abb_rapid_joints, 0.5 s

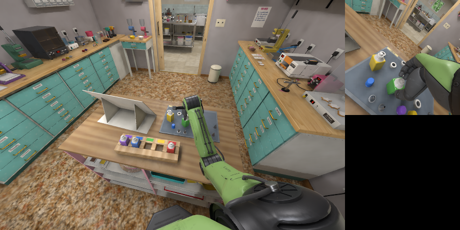R joints 28 12 99 -92 17, 600 -255 138, 0 0 -100, 94 -33 -1, 36, tips 15 21 124, 24 72 125, 7 73 125, -10 40 66. Torso joints 765. Base. Head -17 46. Camera 127 -25 682, 66 -21 -72, -30 -95 0
MoveAbsJ [27.9,11.5,98.9,-91.8,17.3], vmax, fine, tool0;
g_MoveTo 36.4;
Set_thumb [15.0,21.1,124.3];
Set_index [24.0,72.4,125.4];
Set_middle [6.7,72.6,125.1];
Set_ring [-10.0,40.3,66.0];
Set_torso [765.2];
Set_base [0.0,0.0,0.0];
Set_head [-17.3,45.9];

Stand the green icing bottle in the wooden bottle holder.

MoveAbsJ [31.0,13.1,91.9,-88.2,18.9], vmax, fine, tool0;
g_MoveTo 35.9;
Set_thumb [14.9,21.2,124.3];
Set_middle [6.8,72.6,125.1];
Set_ring [-10.0,40.3,66.1];
